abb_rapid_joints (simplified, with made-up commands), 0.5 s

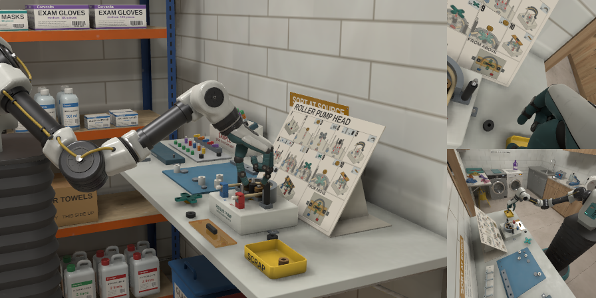R joints 31 42 89 29 -85 17, 533 -512 159, 0 0 -100, 94 -35 0, 17, tips 15 25 124, 15 69 125, 6 44 74, -10 41 66, -22 39 60. Torso joints 433. Base. Camera -99 -1666 554, 42 88 -24, 90 -43 0
MoveAbsJ [31.3,41.8,89.4,29.4,-85.2,16.8], v10, fine, tool0;
g_MoveTo 16.6;
Set_thumb [14.9,24.7,124.4];
Set_index [15.2,68.7,125.4];
Set_middle [6.4,44.0,74.3];
Set_ring [-10.0,40.5,65.9];
Set_little [-21.5,39.0,59.7];
Set_torso [433.3];
Set_base [0.0,0.0,0.0];

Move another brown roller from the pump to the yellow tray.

MoveAbsJ [39.4,17.4,87.8,9.5,-90.7,9.3], v400, fine, tool0;
Set_thumb [15.1,24.3,124.5];
Set_index [15.2,68.9,125.3];
Set_middle [6.3,44.1,74.6];
Set_ring [-10.0,40.6,66.0];
Set_little [-20.8,39.7,59.3];
Set_base [-0.2,0.0,0.0];
